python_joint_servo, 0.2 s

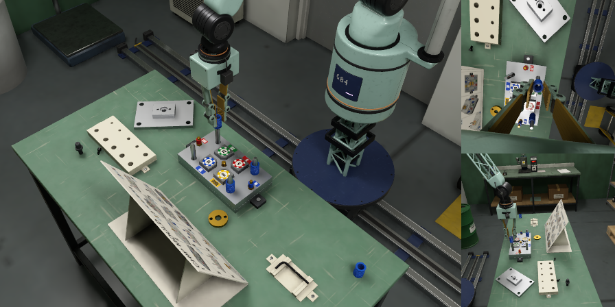R joints 7 34 115 0 30 83, 707 -89 164, 0 0 -100, -100 0 0, 27. Torso joints 167. Base. Camera 1390 741 1198, -44 -50 -75, -74 67 -1
arm.servo_j([0.131, 0.601, 2.009, 0.000, 0.527, 1.444])
arm.gripper.move(0.027)
torso.move(0.167)
base.move(0.000, 0.000, 0.000)

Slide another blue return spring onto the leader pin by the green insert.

arm.servo_j([0.132, 0.616, 2.011, 0.002, 0.510, 1.441])
arm.gripper.move(0.000)
